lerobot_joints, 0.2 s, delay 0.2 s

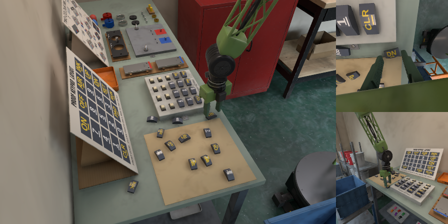R joints 3 46 112 0 22 63, 803 -45 878, 0 0 -100, -92 -39 0, 46. Torso joints 708. Base. Camera 1039 675 1613, -6 -71 -70, -100 9 0
{"j1.pos": 3.5, "j2.pos": 46.4, "j3.pos": 111.9, "j4.pos": 0.0, "j5.pos": 21.8, "j6.pos": 63.4, "grip.pos": 44, "t1.pos": 707.9, "forward.pos": 0.0, "left.pos": 0.0, "turn_left.pos": 0.0}

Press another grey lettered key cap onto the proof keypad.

{"j1.pos": 5.7, "j2.pos": 47.7, "j3.pos": 109.8, "j4.pos": 15.8, "j5.pos": 27.3, "j6.pos": 46.4, "grip.pos": 44, "t1.pos": 707.9, "forward.pos": 0.0, "left.pos": -0.1, "turn_left.pos": 0.0}
